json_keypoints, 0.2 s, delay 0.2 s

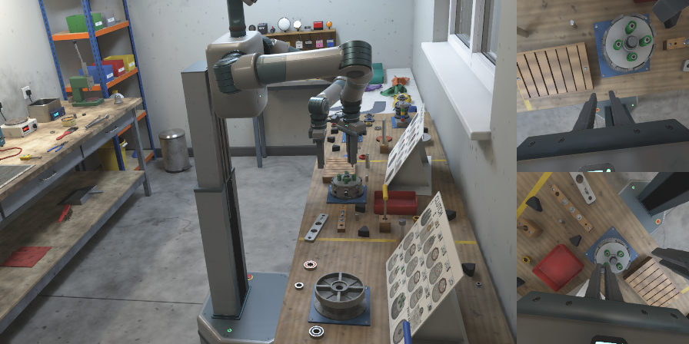R 473 -22 168, 0 0 -100, -62 78 0, 9. L 338 81 109, 0 -1 -100, 0 -100 1, 29. Base. Camera 544 -1889 953, -22 89 -40, 98 20 -10
{"right": {"points": [473.3, -21.3, 287.8, 482.0, -33.1, 167.8, 464.1, -10.5, 167.7]}, "left": {"points": [338.3, 81.8, 228.6, 338.2, 56.2, 108.8, 338.2, 105.7, 108.4]}, "base": [0.0, 0.0, 0.000]}

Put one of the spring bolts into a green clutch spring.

{"right": {"points": [478.2, -1.5, 271.1, 488.2, -2.1, 151.1, 468.3, -0.3, 151.1]}, "left": {"points": [338.5, 81.6, 228.9, 338.4, 56.0, 109.1, 338.4, 105.4, 108.7]}}
